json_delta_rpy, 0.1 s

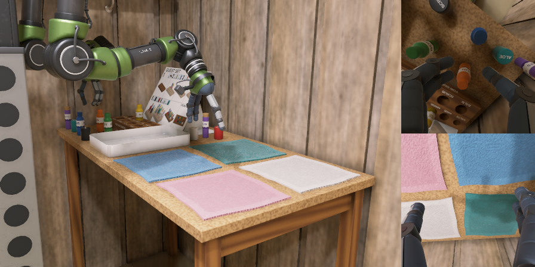R 399 -280 948, 17 0 -98, 0 100 0, 126, tips 0 -75 146, 12 74 147, -12 74 147. L 272 381 936, -8 -7 -99, -46 89 -3, 41, tips 0 29 146, 12 -28 147, -12 -28 147. Base. Camera -261 -1185 1167, 56 80 -22, 82 -58 1

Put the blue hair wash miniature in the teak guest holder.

{"left": {"position": {"x": -11.3, "y": -0.9, "z": -1.3}, "rotation": {"roll": -0.3, "pitch": 0.1, "yaw": 1.2}}}
